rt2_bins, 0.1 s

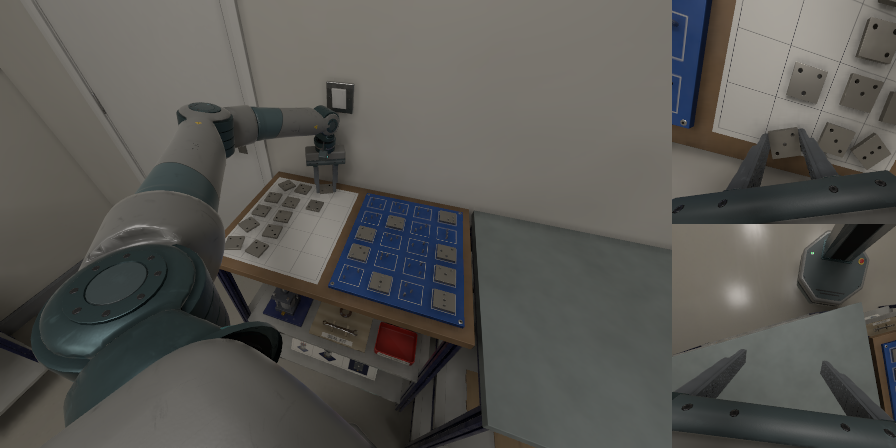R 519 -343 251, 0 0 -100, 0 100 0, 128. L 640 612 15, 4 5 -100, -77 64 0, 49. Base. Head 44 44. Camera 114 58 579, 51 49 -70, 69 -72 0

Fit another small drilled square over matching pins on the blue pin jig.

0 128 128 128 128 128 128 0 128 128 131 128 128 128 176 128 128 128 128 128
